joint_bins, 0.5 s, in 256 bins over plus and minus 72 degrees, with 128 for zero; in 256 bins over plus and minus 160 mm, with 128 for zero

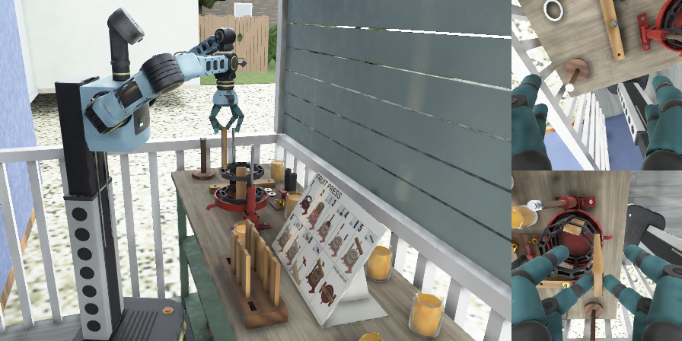R joints 125 28 -104 99 -59 89 47, 427 -71 373, 0 -1 -100, -94 -34 0, 57, tips 19 -37 131, 19 37 131, -19 14 130, -19 -11 129. L joints 131 71 -98 107 -67 116 -51, 386 338 436, 0 0 -100, 0 -100 0, 112, tips 19 66 131, 19 -66 131, -19 -66 131, -19 66 131. Torso joints 756. Base. Camera 573 -1519 742, -2 94 -34, 100 3 2

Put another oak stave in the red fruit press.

129 120 131 122 130 130 131 130 128 128 128 128 128 128 128 128 128 128 128 128 128 128 128 128 128 128 128 255 128 128 128 128 128 128 128 128 128 128 128 128 128 128 128 128
